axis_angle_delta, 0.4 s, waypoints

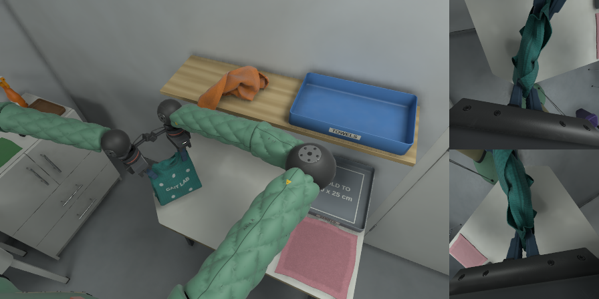R 703 -40 229, -18 -9 -98, 60 78 -18, 8. L 602 41 226, 9 -30 -95, -60 -77 19, 9. Base. Camera 170 -420 1072, 57 22 -79, 27 -96 -7

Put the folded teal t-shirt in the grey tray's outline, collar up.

right position: -4.8 -10.3 4.2; rotation: 0.28 -0.19 -0.94 26.6; gripper: 0.6
left position: -1.1 -6.5 4.3; rotation: 0.28 -0.21 -0.94 26.8; gripper: 0.5
base: 0.0 0.0 0.0
